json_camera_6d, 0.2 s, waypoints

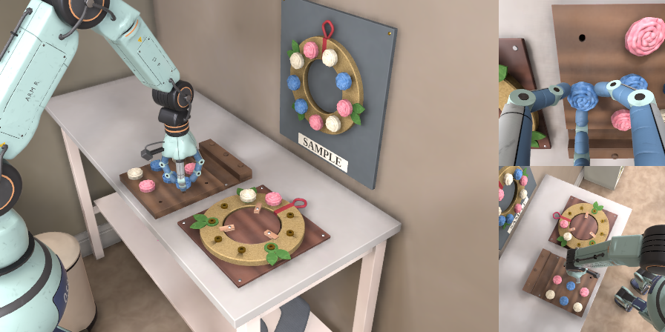R -174 39 1322, 2 84 55, -9 -54 84, 36, tips 0 -25 146, 23 13 145, -23 13 146. Base. Camera 790, -2 -84 -55
{"arm": {"position": [-0.174, 0.039, 1.322], "rotation": [-0.995, 0.071, -0.064, -0.093, -0.542, 0.835], "gripper": 0.036, "thumb": [0.000, -0.025, 0.146], "index": [0.023, 0.013, 0.145], "middle": [-0.023, 0.013, 0.146]}, "base": [0.000, 0.000, 0.000]}

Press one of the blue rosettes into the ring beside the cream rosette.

{"arm": {"position": [-0.168, 0.019, 1.304], "rotation": [-0.995, 0.071, -0.065, -0.093, -0.542, 0.835], "gripper": 0.020, "thumb": [0.000, -0.017, 0.143], "index": [0.013, 0.008, 0.141], "middle": [-0.013, 0.007, 0.142]}, "base": [0.000, 0.000, 0.000]}
